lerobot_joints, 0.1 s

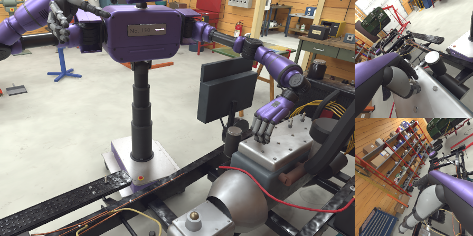R joints 74 75 -22 145 57 -98 148, 624 -460 1492, 85 45 -27, 43 -89 -14, 168, tips 26 -19 216, 37 182 218, 7 183 219, -22 184 213, -49 181 180. L joints 85 31 -91 43 126 -78 -88, 910 363 901, 0 0 -100, 6 100 0, 24, tips 26 -57 218, 37 -107 219, 7 -107 219, -22 -108 213, -48 -111 191. Torso joints 494. Camera 1799 -674 1677, -77 43 -47, 46 88 5
{"right_j1.pos": 74.0, "right_j2.pos": 75.1, "right_j3.pos": -22.5, "right_j4.pos": 144.8, "right_j5.pos": 57.1, "right_j6.pos": -97.9, "right_j7.pos": 147.8, "right_grip.pos": 100, "right_thumb_x.pos": 26.3, "right_thumb_y.pos": -18.5, "right_thumb_z.pos": 216.2, "right_index_x.pos": 36.8, "right_index_y.pos": 182.4, "right_index_z.pos": 218.3, "right_middle_x.pos": 7.0, "right_middle_y.pos": 183.1, "right_middle_z.pos": 219.3, "right_ring_x.pos": -21.9, "right_ring_y.pos": 183.8, "right_ring_z.pos": 212.8, "right_little_x.pos": -49.1, "right_little_y.pos": 180.7, "right_little_z.pos": 180.0, "left_j1.pos": 84.7, "left_j2.pos": 30.6, "left_j3.pos": -90.6, "left_j4.pos": 43.3, "left_j5.pos": 125.8, "left_j6.pos": -77.8, "left_j7.pos": -87.6, "left_grip.pos": 14, "left_thumb_x.pos": 26.4, "left_thumb_y.pos": -57.0, "left_thumb_z.pos": 217.5, "left_index_x.pos": 36.9, "left_index_y.pos": -107.3, "left_index_z.pos": 219.1, "left_middle_x.pos": 6.5, "left_middle_y.pos": -107.1, "left_middle_z.pos": 219.0, "left_ring_x.pos": -22.1, "left_ring_y.pos": -107.6, "left_ring_z.pos": 212.7, "left_little_x.pos": -48.1, "left_little_y.pos": -110.9, "left_little_z.pos": 191.2, "t1.pos": 493.6}

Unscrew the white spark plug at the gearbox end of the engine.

{"right_j1.pos": 74.0, "right_j2.pos": 75.1, "right_j3.pos": -22.5, "right_j4.pos": 144.8, "right_j5.pos": 57.1, "right_j6.pos": -97.9, "right_j7.pos": 147.8, "right_grip.pos": 100, "right_thumb_x.pos": 26.1, "right_thumb_y.pos": -18.5, "right_thumb_z.pos": 216.2, "right_index_x.pos": 36.9, "right_index_y.pos": 182.3, "right_index_z.pos": 218.3, "right_middle_x.pos": 6.9, "right_middle_y.pos": 183.1, "right_middle_z.pos": 219.3, "right_ring_x.pos": -22.0, "right_ring_y.pos": 183.8, "right_ring_z.pos": 212.8, "right_little_x.pos": -49.1, "right_little_y.pos": 180.7, "right_little_z.pos": 180.0, "left_j1.pos": 84.9, "left_j2.pos": 32.5, "left_j3.pos": -91.3, "left_j4.pos": 46.8, "left_j5.pos": 126.2, "left_j6.pos": -74.1, "left_j7.pos": -83.2, "left_grip.pos": 9, "left_thumb_x.pos": 26.4, "left_thumb_y.pos": -60.9, "left_thumb_z.pos": 217.5, "left_index_x.pos": 36.9, "left_index_y.pos": -103.8, "left_index_z.pos": 219.0, "left_middle_x.pos": 6.5, "left_middle_y.pos": -102.1, "left_middle_z.pos": 219.1, "left_ring_x.pos": -22.1, "left_ring_y.pos": -102.5, "left_ring_z.pos": 212.7, "left_little_x.pos": -48.1, "left_little_y.pos": -105.9, "left_little_z.pos": 191.2, "t1.pos": 493.5}
